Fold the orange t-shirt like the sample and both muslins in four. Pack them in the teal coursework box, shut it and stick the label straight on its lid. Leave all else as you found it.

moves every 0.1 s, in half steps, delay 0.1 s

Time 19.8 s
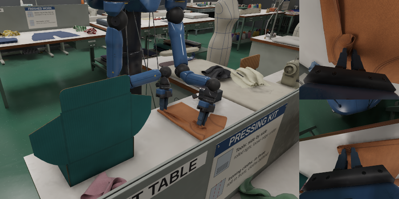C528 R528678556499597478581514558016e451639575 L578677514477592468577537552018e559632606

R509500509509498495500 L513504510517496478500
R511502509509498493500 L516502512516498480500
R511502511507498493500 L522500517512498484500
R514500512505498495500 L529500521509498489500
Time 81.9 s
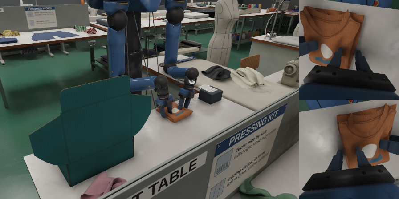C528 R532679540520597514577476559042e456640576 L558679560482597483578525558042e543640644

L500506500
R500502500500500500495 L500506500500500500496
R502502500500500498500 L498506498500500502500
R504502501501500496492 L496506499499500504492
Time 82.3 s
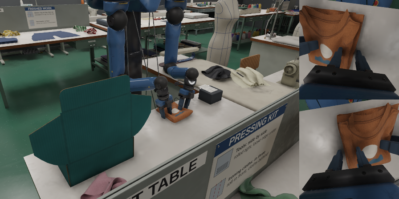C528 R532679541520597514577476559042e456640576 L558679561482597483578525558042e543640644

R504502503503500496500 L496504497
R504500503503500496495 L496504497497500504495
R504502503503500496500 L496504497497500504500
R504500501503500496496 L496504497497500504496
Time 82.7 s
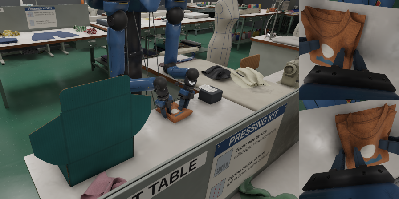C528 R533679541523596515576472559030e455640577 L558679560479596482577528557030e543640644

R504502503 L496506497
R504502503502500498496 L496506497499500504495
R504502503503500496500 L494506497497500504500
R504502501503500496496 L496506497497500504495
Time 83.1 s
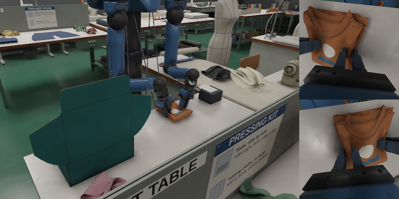C528 R534680542525595517575469558022e455640577 L557680559476595480576531557022e543640644

R504502501503500496500 L496506497499500504500
R504502501504500498495 L496506497499500504496
R504502501 L496506497
R504504501 L496508499
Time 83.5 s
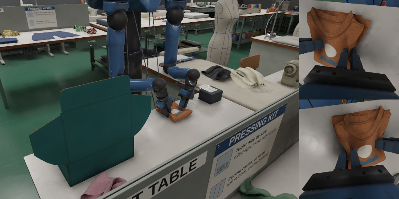C528 R535680542528594520574466557014e455640577 L556680559473594478575535556015e542640644

R502504502
hold
R500502500500500500493 L498506500502500500492
R502502502500500500493 L498508498502500500492
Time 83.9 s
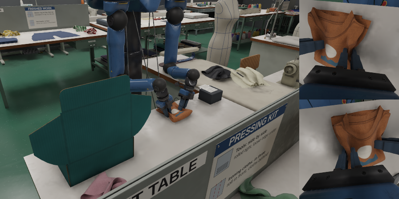C528 R535680543528594520574466557010e455640577 L556680558473594477575535556010e542640645

hold
hold
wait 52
R500502498 L498504500
R500496498 L500498500
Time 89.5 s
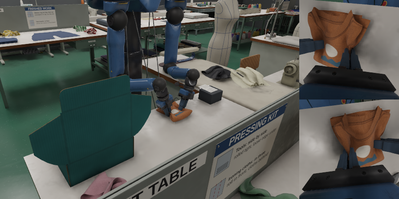C528 R535679543529594520574465557008e455640577 L556679558473594477575535556007e542640644

R500492498 L500494498
R500488498 L500490498
R500482498498500500500 L502482500500500498500
R500476498496500500500 L502476500500500496500
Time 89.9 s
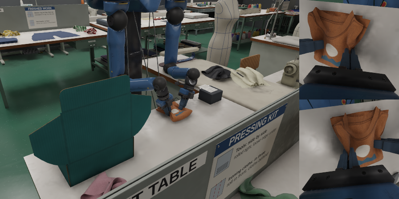C528 R535677543528594520574466557008e455640577 L556678558473594478575534556007e543640644

R500474498494500503500 L502474500499500494500
R500472496494500503500 L502474502501500494500
R500474496494500503500 L504472500501500494500
R498476498 L504474500
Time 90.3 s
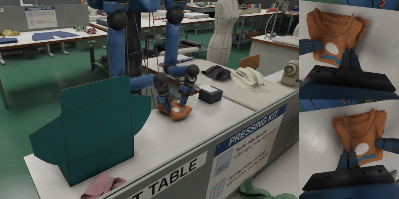C528 R535672542527595516575469558008e456640576 L556672558477595478576531556007e543640643

R498486500498500500500 L500486500500500498500
R500494500
L500500502
hold
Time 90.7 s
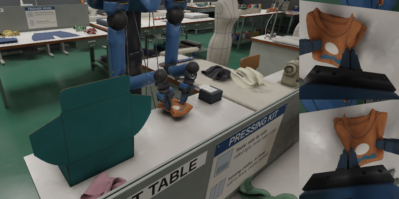C528 R535668542526595514575470559008e457640575 L556669558479595478577530556007e543640642

hold
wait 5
L500498500
R498490500e498490500 L500490500e500490500
R498474500e498474500 L500474500e500474500
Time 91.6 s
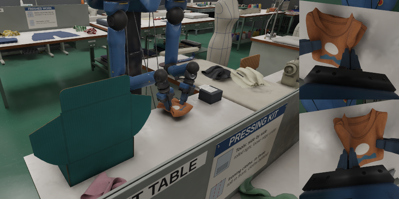C528 R535668542526595514575470559008e457640575 L557669558479595478577530556007e543640642

R500460500e500462500 L500460500e500462500
R500456500e500458500 L500456500e500458500
R500460500e498458500 L500460500e500458500
R500474500e498468502 L500474500e500468502
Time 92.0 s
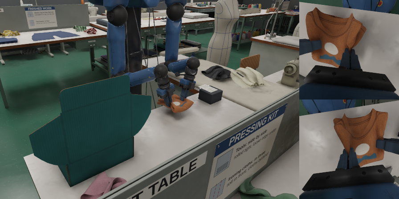C528 R535661542526595514575470559008e457632575 L557661558479595478577530556007e543632642

R500490500
hold
L500498500
hold
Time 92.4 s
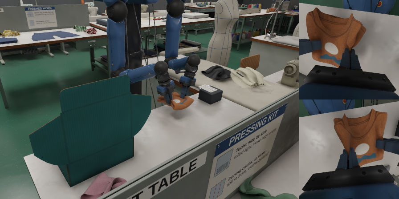C528 R535657542526595514575470559008e457628575 L557658558479595478577530556007e543628642

hold
hold
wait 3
R500496500 L500496502
R500484500e500484500 L500484502e500484500
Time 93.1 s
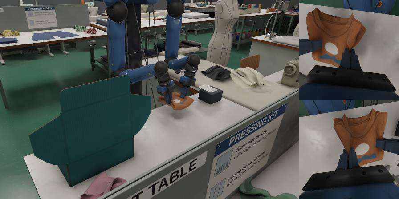C528 R535657542526595514575470559008e457628575 L557658558479595478577530556007e543628642

R500468500e498466500 L500468500e500466500
R500454500e500456500 L500456500e500456500
R498446500e502456498 L498448500e502456498
R500446500e502458498 L500446500e501458496
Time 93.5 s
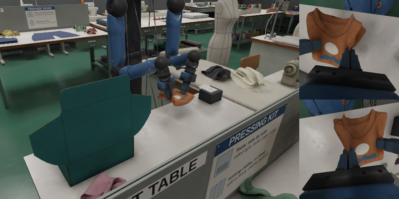C528 R535649542526595514575470559008e457623575 L557650558479595478577530556007e543623642

R500456500e500458500 L500454500e500460498
R500462500e498460500 L500460500e500460500
R500460500e498460500 L500462500e500460500
R500458500e500460500 L500460500e500460500
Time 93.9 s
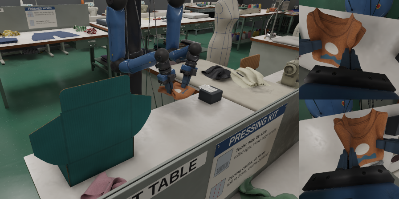C528 R535639542526595514575470559008e458613575 L557640558479595478577530556007e544613641

R500466500e498460502 L500466502e498460502
R500480500e494466503 L500480502e499466504
hold
hold
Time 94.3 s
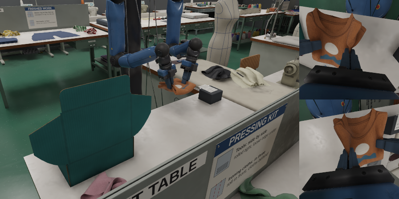C528 R535633542526595514575470559008e457605575 L557634558479595478577530556007e543605642

L500498500
hold
hold
hold
hold
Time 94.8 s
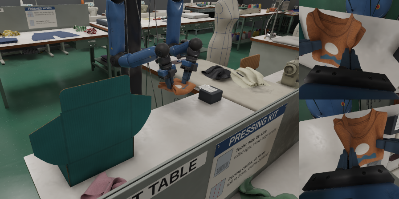C528 R535634542526595514575470559008e457605575 L557634558479595478577530556007e543605642

B501496500
B502487500
B504477500
B505468500
L493500493502500498500 B507460500
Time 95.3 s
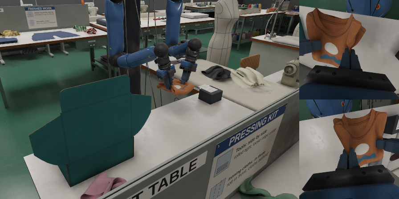C528 R533633539526596514575471559008e454605572 L554634555479595478577530556007e540605638

B508452500
R496500497 B509447500
B509443500
B509440499
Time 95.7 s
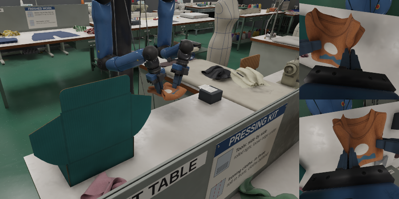C528 R518634523526595514575470559008e440605557 L539634540480595478577529556007e526605623

B510438499
B510438500
L498498498 B510440500
B509443500
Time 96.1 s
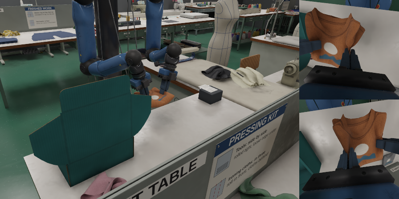C528 R499634503526595514575470559008e421605537 L520634520480595478577529556007e507605603

B509448500
B508453500
B507460500
B505469500
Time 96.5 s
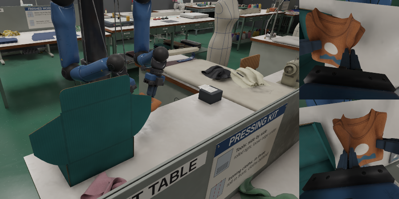C528 R482634485527595514575470559008e404605519 L503634501480596479577529556007e491605586

B504478500
B502487500
hold
hold
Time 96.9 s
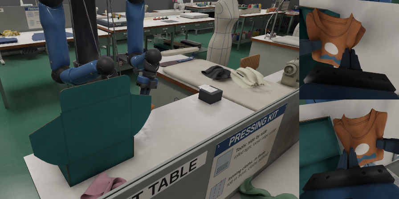C528 R474634477527595515575470559008e397605511 L496634493480596479577529556007e483605578

hold
hold
hold
hold
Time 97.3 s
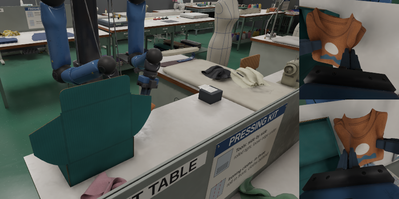C528 R475633478526595514575471559008e397605512 L497634495479595478577530556007e484605578

B500500500
hold
hold
hold
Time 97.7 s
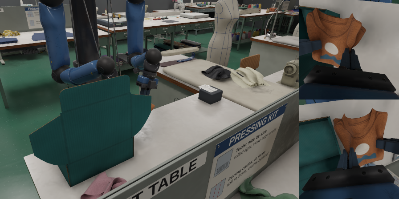C528 R475634477526595514575470559008e397605512 L496634494480596478577529556007e484605578

hold
hold
R473500479498500500500 L473500479500500498500
R451502460496500499500 L451500460498500496500
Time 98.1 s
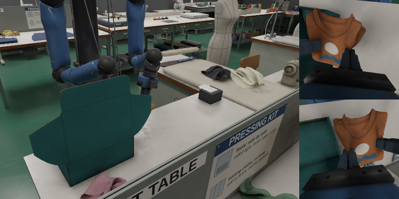C528 R475634478526595514575470559008e397605512 L497634494480595478577529556007e484605578

R442502453 L442500453498500496500
R442500453496500499500 L441500451498500496500
R442502453494500499500 L441500451498500496500
R444502453 L442500453
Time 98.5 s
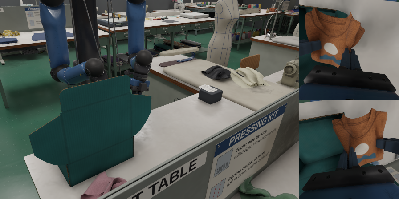C528 R463634468528595512575471560008e394604515 L485634485482596477578528556007e485605573

R444500453496502500500 L442500453498500498500
R442502453494502501500 L442500453496500497500
R442502453494500499500 L444500453496500497500
R442502455496500499500 L441498451498500496500
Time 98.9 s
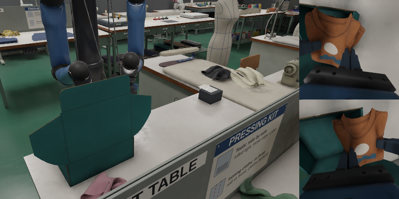C528 R451634458528596509575472560008e395604517 L472635474485596475579527556007e484604565

R444500453496500500500 L442498453498500496500
R444500453494500501500 L444500453
R444502453 L444500453498500498500
R446508456496502500500 L446506456498500496500
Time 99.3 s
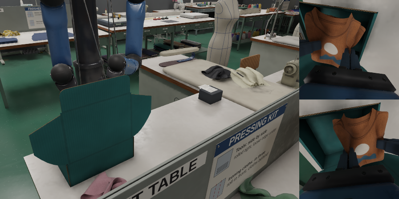C528 R438635448530595506574473561008e397604516 L460635464487596474579526555007e480602555

R467532474500502504500 L467532474502500500500
R489560491505500505500 L489560493507500505500
R500572500507500507500 L502572502507500509500
R502572502509500507500 L504572501507500507500
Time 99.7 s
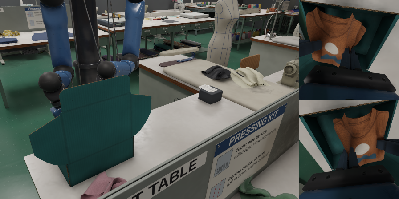C528 R430642441528596506575474561008e398605514 L452642458487596476579525556007e478600548

R502562502507500507500 L502562502507500505500
R500552500 L500552500504500503500
R498548500502500502500 L500548500502500504500
R498548500504500503500 L500548502502500504500
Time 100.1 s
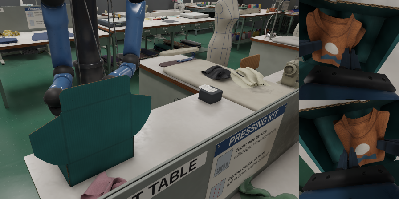C528 R431656442524596511576474559008e398605513 L452656458483597480578525557007e478600548

R500546500 L500548502504500501500
R502542500502500502500 L500544500504500501500
R500526500502500502500 L500524500
R500508500
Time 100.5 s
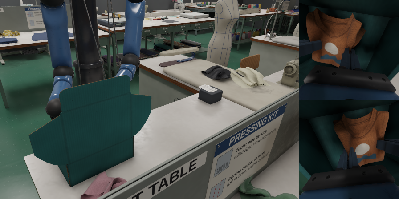C528 R431667442522596514577474559008e399605511 L452667458481597483578525558007e478599545

L500500502
hold
hold
hold
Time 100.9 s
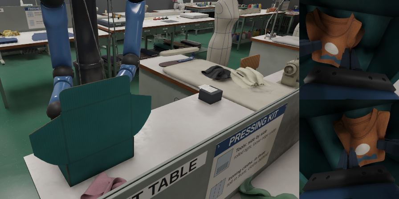C528 R431668442522597515577474559008e399605510 L452668458481597483578525558007e478599545

hold
hold
hold
hold
R500506498504500503500 L500506500504500503500
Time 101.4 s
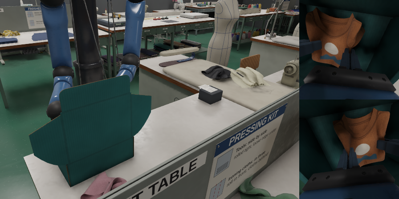C528 R431668442522597515577474559008e399605511 L452668458481597483578525558007e478599545

R502512498509500507500 L502512498509500507500
R503514496511500509500 L503514496511500509500
R501514496509500509500 L503514496511500509500
R501516496 L503516496
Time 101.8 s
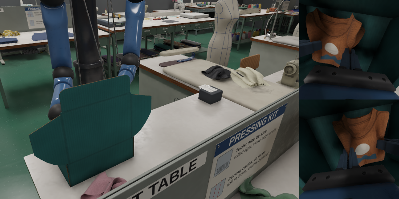C528 R431670441518596520578474557008e400605506 L452670457477597488576526559007e479598542

R503516496 L503516496500500500500
R504516498500500498500 L504516498498500498500
R503516496498500498500 L505516495498500498500
R503514496494500497500 L503514496496500497500
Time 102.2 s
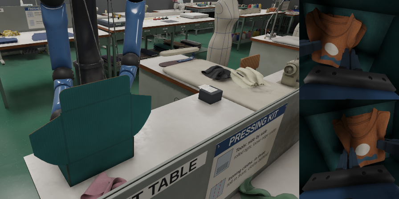C528 R432674440516596522578474557008e401604503 L453674456475596491576526560007e479596538

R503512496493500495500 L503512496493500495500
R502512498493500495500 L502512498493500495500
R502512498493500495500 L502510498493500495500
L502508500496500497500
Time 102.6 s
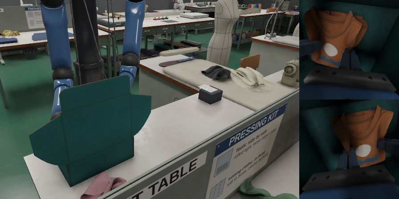C528 R433677439519597518577474558008e400604505 L454677455478597487577526559007e479596539

R500502500498502498500
hold
hold
R500502500500500502504 L500500500500500498503
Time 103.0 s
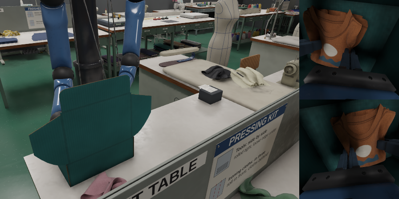C528 R433677439521597516577474558008e400604506 L454677455479597485577526558007e478597540

R500500500500498502509 L500500500500500498511
L500500502
R500500498498500500518 L502498500502498500519
R498500498 L502498500502498498500
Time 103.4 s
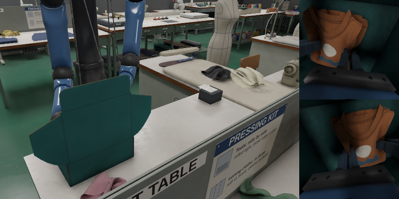C528 R433677439520597516577474559008e400604506 L454677456480597485577525558018e478597540

R498498500498500502509 L500496500502500498500
R498492498497500504500 L502492504503502496500
R496486497495500507500 L506486503503500494504
R493484495495500507500 L506486503505500493500
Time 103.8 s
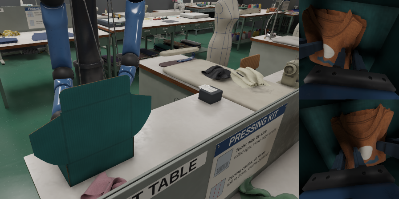C528 R432677439518597514577477559028e400605506 L455677456482597487578522559026e478597539

R491486495495500509500 L507486505505500493500
R487490492495500509500 L511488509505500493500
R482494488495500507500 L518494514505500493500
R480494484495500507500 L520496518507500491500
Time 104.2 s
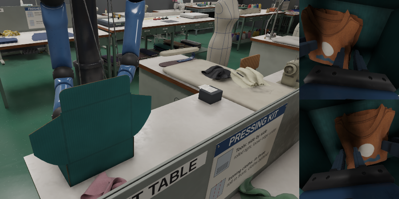C528 R430674437513599510579484560028e400605507 L456674457487599490579516559030e478597539

R480490486495500507500 L518492516505500491500
R487470492493500505500 L511470511501500492500
R492448499492500501500 L505448507499500492500
R496436502492500499500 L499436506499500492500
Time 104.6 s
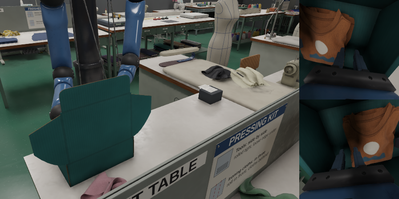C528 R426671435508600505579490560028e399605508 L460671460493600493579510560030e478598542

R496440502492500499500 L497440506499500494500
R498464502 L498464502498500496500
hold
R500500500
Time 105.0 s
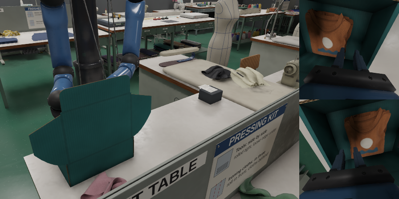C528 R425659435509600500579493561028e398605512 L460659461498600491580507560030e478599544

hold
L500498500
hold
R500480502496500500500 L500480504500500496500
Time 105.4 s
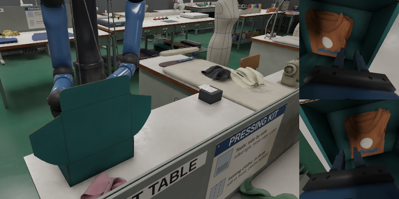C528 R425659435509600500579493561028e398605512 L460659461498600491580507560030e478599544

R503446506488502500500 L503446508497498488500
R503422510484502498500 L503422510494498485500
R503414512481500496500 L503416512492500483500
R517428526483500496500 L515428522492500485500
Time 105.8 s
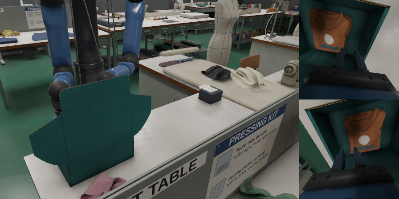C528 R426649436509599493580497560028e397604516 L461649462505599489580503560030e477599546

R543456551489500495500 L535452540493500491500
R561474569493500495500 L553470552493500493500
R568478574493500495500 L557476555493500495500
R566478574493500495500 L555474556493498495500
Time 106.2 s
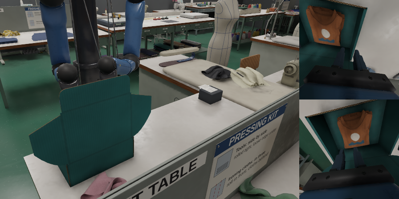C528 R434638446513598483580500560028e392603524 L467637470513598483580500560030e479602555

R566478574493500493500 L555474556495498493500
R549482556495500495500 L542480543495500495500
R523492525 L519492520
R505500505
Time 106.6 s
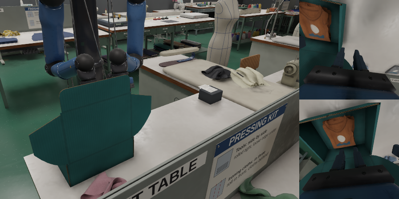C528 R447633461516596478580501560028e383602526 L479631481516596478580500561030e483604567

hold
L500500498
hold
hold
